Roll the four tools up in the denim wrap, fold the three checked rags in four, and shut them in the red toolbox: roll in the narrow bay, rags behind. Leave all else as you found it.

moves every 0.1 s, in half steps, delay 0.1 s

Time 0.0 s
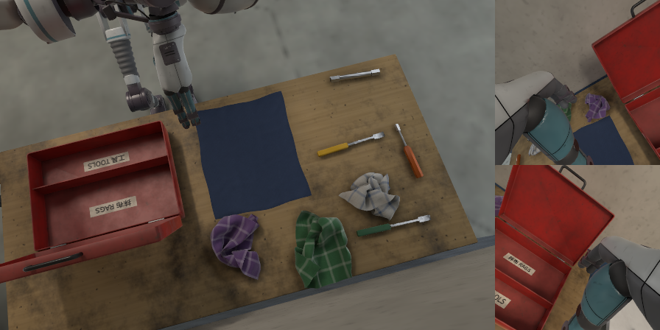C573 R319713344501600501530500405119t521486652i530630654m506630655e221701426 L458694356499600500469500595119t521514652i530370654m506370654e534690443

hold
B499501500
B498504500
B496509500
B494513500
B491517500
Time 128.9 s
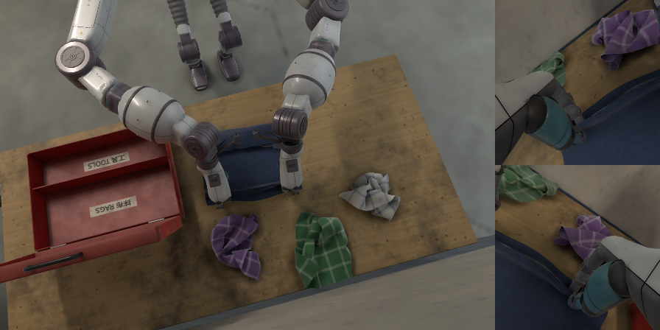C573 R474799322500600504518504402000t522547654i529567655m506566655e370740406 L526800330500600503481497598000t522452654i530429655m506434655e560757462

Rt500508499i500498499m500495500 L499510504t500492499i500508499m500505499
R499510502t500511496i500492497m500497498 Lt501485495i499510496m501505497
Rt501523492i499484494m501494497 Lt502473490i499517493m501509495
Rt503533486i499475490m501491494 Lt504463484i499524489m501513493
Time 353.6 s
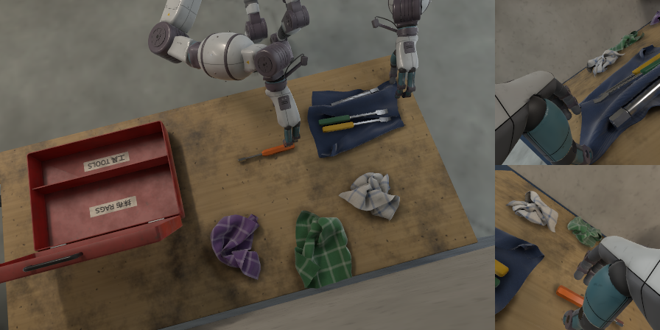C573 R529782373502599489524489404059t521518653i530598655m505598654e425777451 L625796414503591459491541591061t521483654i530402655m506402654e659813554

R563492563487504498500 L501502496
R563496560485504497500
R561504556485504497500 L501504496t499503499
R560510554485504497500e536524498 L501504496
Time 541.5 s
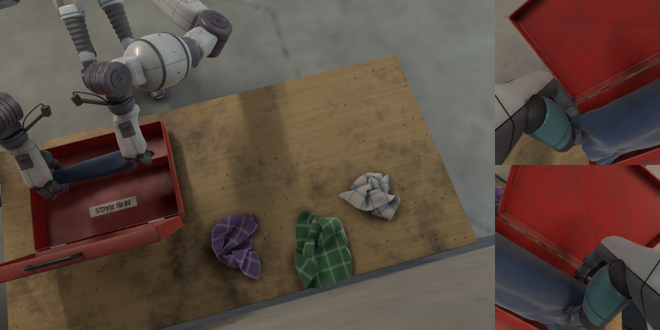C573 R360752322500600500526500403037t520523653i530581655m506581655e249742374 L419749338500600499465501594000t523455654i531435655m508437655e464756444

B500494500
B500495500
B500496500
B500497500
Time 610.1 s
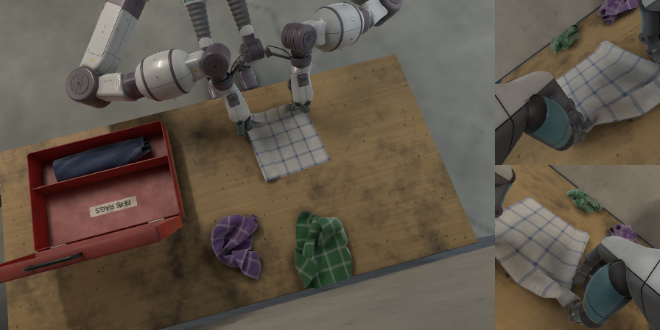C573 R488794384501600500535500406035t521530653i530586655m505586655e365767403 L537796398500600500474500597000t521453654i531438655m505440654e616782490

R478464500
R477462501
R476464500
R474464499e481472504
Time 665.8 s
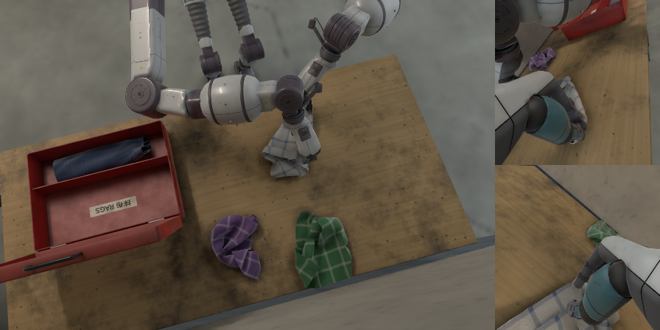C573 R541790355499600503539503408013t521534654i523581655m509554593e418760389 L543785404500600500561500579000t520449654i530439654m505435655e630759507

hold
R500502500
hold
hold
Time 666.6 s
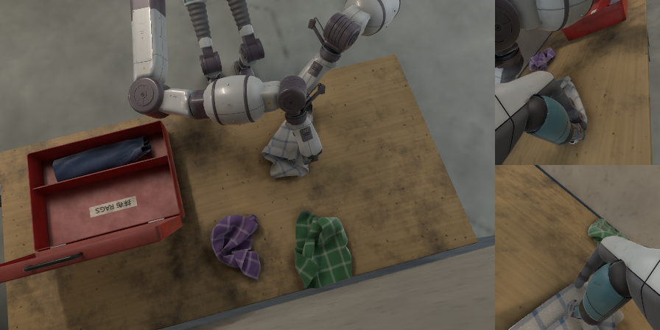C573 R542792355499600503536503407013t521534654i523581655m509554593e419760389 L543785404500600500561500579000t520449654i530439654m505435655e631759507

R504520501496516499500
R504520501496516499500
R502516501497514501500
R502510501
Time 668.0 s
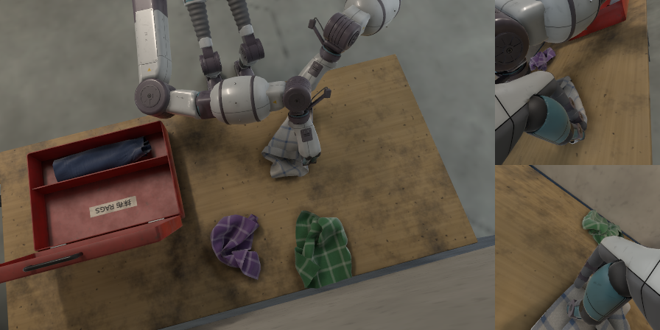C573 R543798355500600500523500403013t521534654i523581655m509554593e422764390 L543785404500600500561500579000t520449654i530439654m505435655e631759507

R498512499499498502500
R498510499
R500500500500500500500
hold
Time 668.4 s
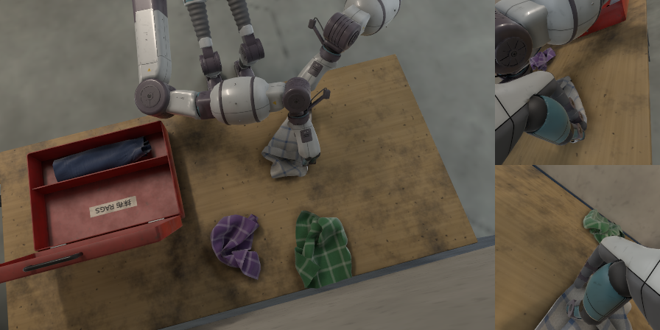C573 R543799355499600500524500403013t522534654i523581655m509554593e422765390 L543785404500600500561500579000t520449654i530439654m505435655e631759508

Rt499500499i499500499
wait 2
Rt500501500
Ri499501500
R500502500t500504499i500497499m500500499
R500504500t501508498i501492498m500499496
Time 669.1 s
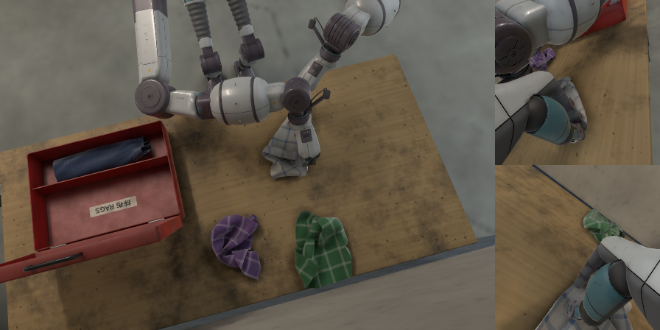C573 R543799355500600500523500403012t521535653i523581654m509554593e422765390 L543785404500600500561500579000t520449654i530439654m505435655e631759507

Rt501510498i501491498
R500504500i501493498m500500496
R500504500i500497499m500500496
R500504500t500500501i500501501m500500496
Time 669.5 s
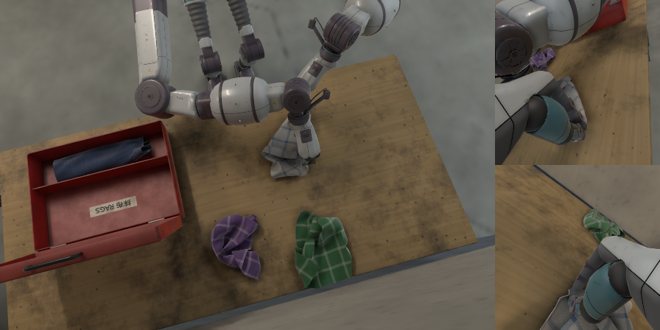C573 R543799355500600500523500403000t522543651i524572652m509554588e422765390 L543785404500600500561500579000t520449654i530439654m505435655e631759507

Rt500498501i500503502m500500496
Ri499504502m500500496
Ri499503501m500501498
Rt499497501m500501500
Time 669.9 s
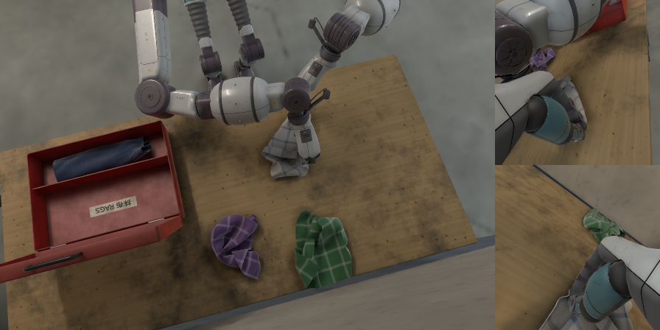C573 R543799355500600500523500403000t522543652i524574653m509554583e422765390 L543785404500600500561500579000t520449654i530439654m505435655e631759507

Rt500498501i500501501m500500503
R499506502t500507498i501493498
Rt502518494i503483494m500500501
R499506504t503527489i505474489m500501497
R499502504t503522491i504481491m500500496
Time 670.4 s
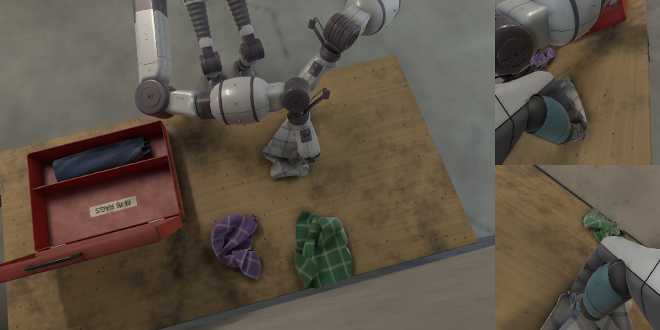C573 R543800355500600500523500403000t522550650i526565651m509554585e422765390 L543785404500600500561500579000t520449654i530439654m505435655e631759507

R499502504i503483493m500500496
Rm500501497
R498504503t502520492i500482492
R498504503i503480491m500501498
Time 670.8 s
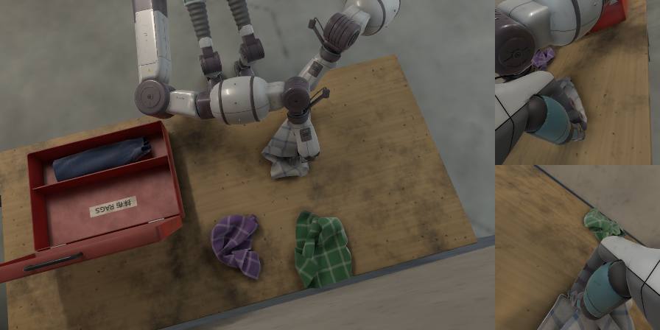C573 R543800356500600500523500403000t521551650i525565651m509555580e422766390 L543785404500600500561500579000t520449654i530439654m505435655e631759507

R498504506t504521491i504480491
hold
R499506504t503522491i501479490
R498504503
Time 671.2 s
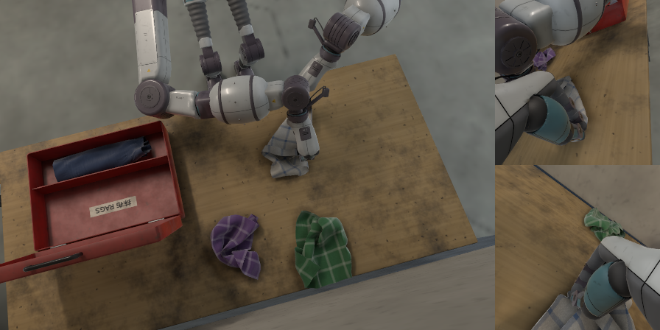C573 R543800357500600500523500403000t521552650i525565652m509556579e422766390 L543785404500600500561500579000t520449654i530439654m505435655e630759507

R498504503
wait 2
R500506500
Rt504522490
Ri503478490
hold
Rt504523490
Ri503478489
hold
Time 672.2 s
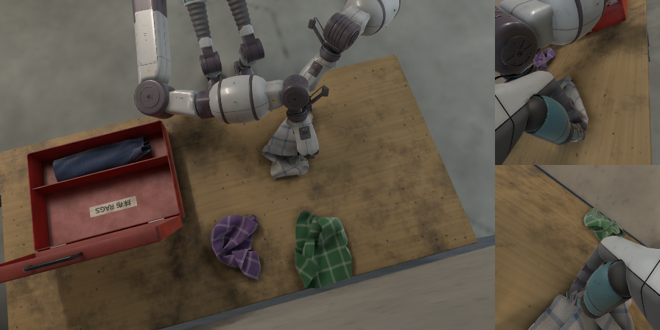C573 R542799358500600500523500403000t521552651i527564653m509556579e421766390 L543785404500600500561500579000t520449654i530439654m505435655e631759507

hold
hold
R500500500
R501496498
R502486497
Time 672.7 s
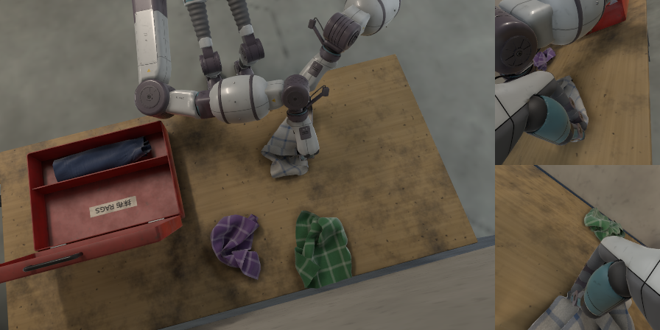C573 R542799358500600500523500403000t520552651i525564652m509556579e422766390 L543785404500600500561500579000t520449654i530439654m505435655e631759508

R503474495
R506464495
R506462495
R506464495t501495503i499507503m500499514
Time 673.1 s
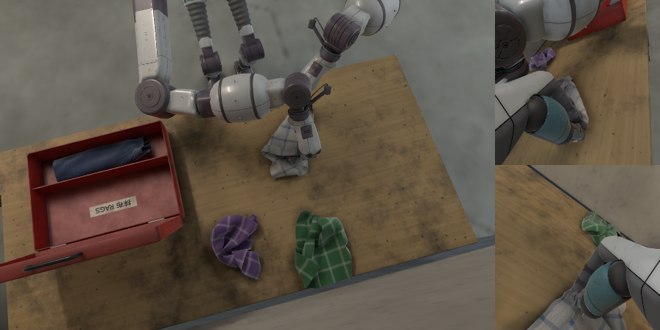C573 R543793357500600500523500403000t520552651i525564652m509556579e423763390 L543785404500600500561500579000t520449654i530439654m505435655e631759507

R504478498t501499503i499503503
R501492498t501500502
Rt501503500i501496500
R500500500t501509497i502491497m499500500
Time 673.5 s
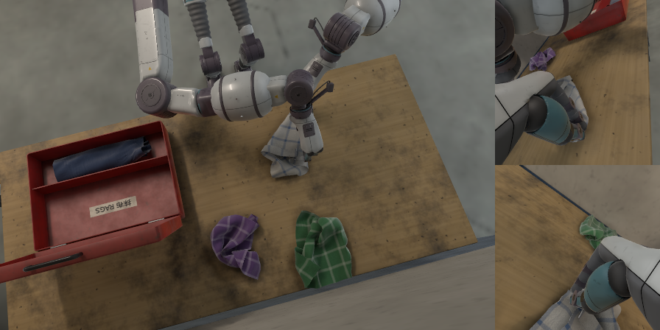C573 R544790356500600500523500403000t521550653i524568656m509555592e424762389 L543785404500600500561500579000t520449654i530439654m505435655e631759507

Rt501505499i501497499m499499502
Rt500487503i499514503m499500517
Rt498461504i498542503m498521545
Rt500448501i503551500m498560557
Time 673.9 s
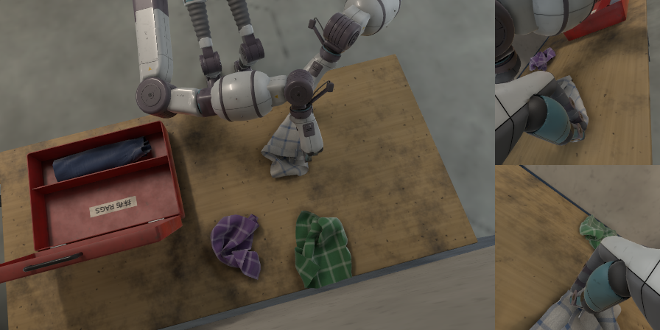C573 R544790356500600500523500403000t521545655i525574657m508553603e424762389 L543785404500600500561500579000t520449654i530439654m505435655e631759507

Rt502459498i505547495m498571541
Rt502470495i506527495m500555516
Rt500482496m500524502
Rm500509500
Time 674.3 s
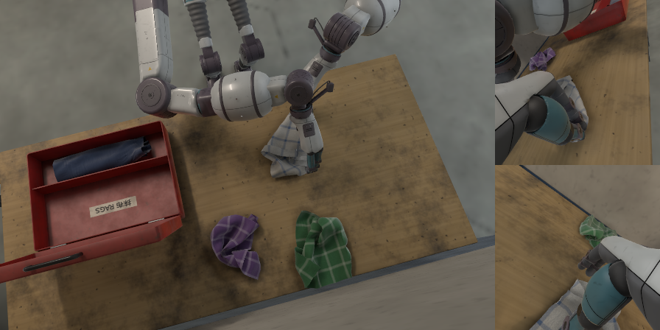C573 R544790356500600500523500403112t522494654i529628654m506625655e424762389 L543785404500600500561500579000t520449654i530439654m505435655e631759507

hold
hold
R500500500500504500500i500497501m500500499
R501500503502508501500t500503501i500493501m500496500
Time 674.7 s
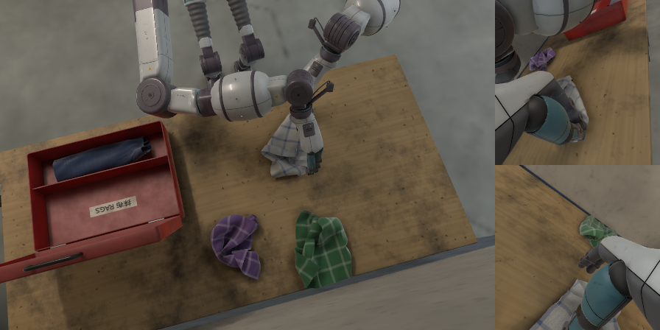C573 R544790356500600500523500403119t521487652i530630654m506630655e424762389 L543785404500600500561500579000t520449654i530439654m505435655e631759507

R503500507502518504500t500507501i500490501m500492500
R502498508503526507500t500510501i500490500m500490500
R505498511503528507500t500511501i500490500m500489500
R503498509503528507500t500510500i500490500m500489500
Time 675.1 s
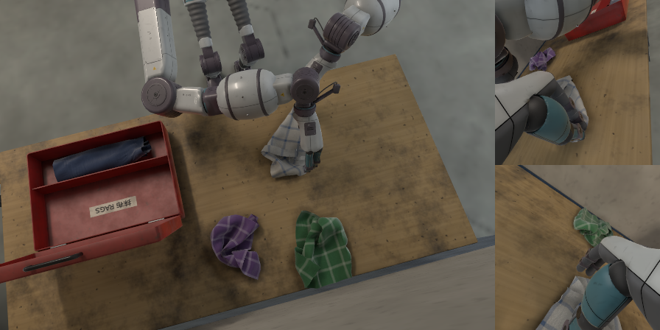C573 R544790357497600502509502400103t521495653i530618655m506621654e429762390 L543785404500600500561500579000t520449654i530439654m505435655e630759507

R503500507502522504500t500510500i500490500m500489500e529484500
R502498504501514503500t500510500i500489500m500489500
Rt500510500i500489500m500489500e505482496
Rt500510500i500489500m500489500
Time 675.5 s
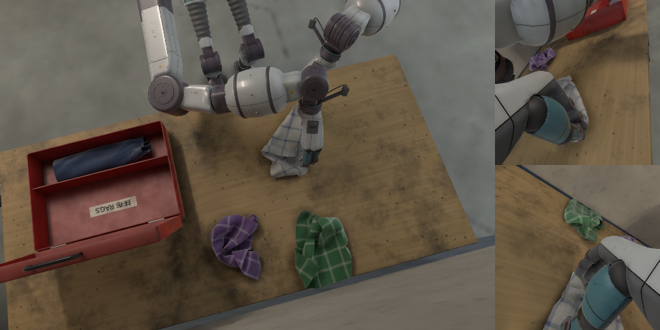C573 R544790359495600504496504400078t521508654i530604655m506607654e434760390 L543785404500600500561500579000t520449654i530439654m505435655e630758507

Rt500509500i500489500m500489500
Rt500509500i500489500m500489500
Rt500509500i500489500m500489500
Rt500509500i500494500m500489500
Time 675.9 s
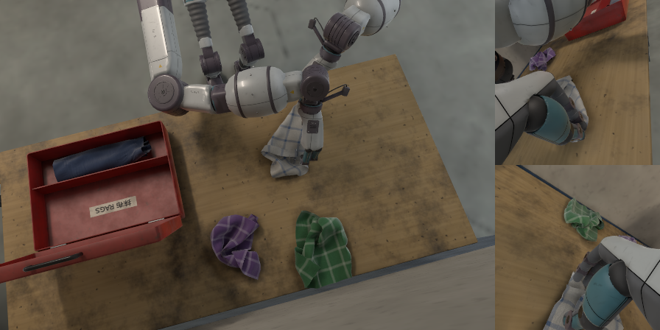C573 R544790359495600504496503400053t521519654i530590655m506593654e435758390 L543785404500600500561500579000t520449654i530439654m505435655e631759507

Rt500510500i500495500m500495500
Rt500501500i500498500m499500500
Rt501507498i500493498m500497499
Rt500501500i500499500m500498500
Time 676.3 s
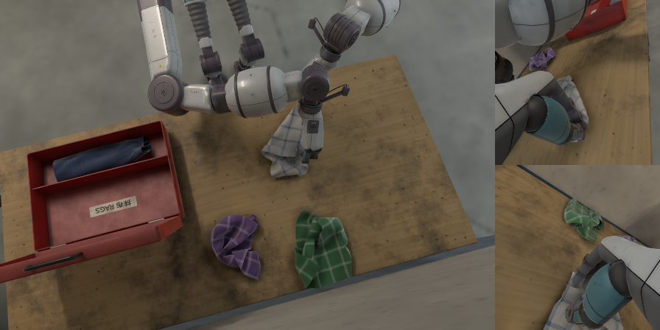C573 R544790359495600504496503400038t521527654i530584655m506587654e435758390 L543785404500600500561500579000t520449654i530439654m505435655e631759507

R500502500m501500500e498494499
R500506500t501508499i500497500m500498500e495486497
R498510499t500501500i500502500m500499500e493482495
R498516499t500503500i500500499m500499500e493488495
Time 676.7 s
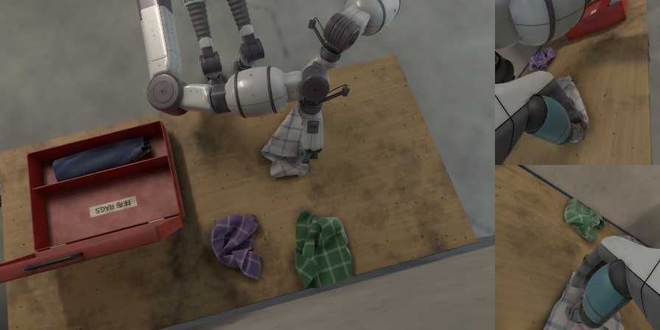C573 R544790359495600504496503400030t522532653i530581654m506584654e434757389 L543785404500600500561500579000t520449654i530439654m505435655e630758508

R498520499t499498500i500503500e494498498
R498522499e494506501
R497522498e494508501
R496518499
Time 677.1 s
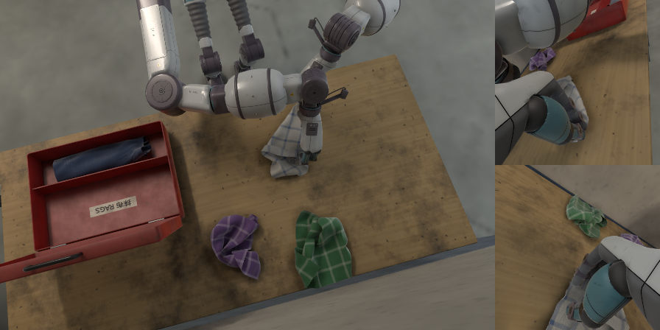C573 R544794359495600504496503400032t521532653i530583654m506584654e433756389 L543785404500600500561500579000t520449654i530439654m505435655e630759507

R497514501
R500508500
hold
hold
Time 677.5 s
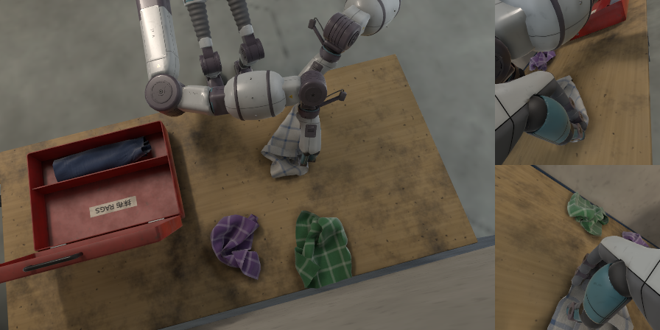C573 R544797359495600504496503400032t521531653i530584654m506584654e432758389 L543785404500600500561500579000t520449654i530439654m505435655e631759507

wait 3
R500504500
R498506499
R498510499500502500500
R498510499
R499510502t500502500
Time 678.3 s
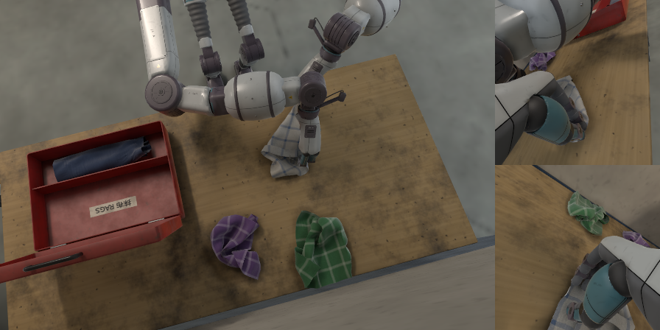C573 R543798358495600504495503400032t521531653i530584654m506584654e432758389 L543785404500600500561500579000t520449654i530439654m505435655e631759507

R500508500t501505500i500498500m500499500
R500500500t501507499i500497499m500498499
Ri500496499
Rt500505499m500497500
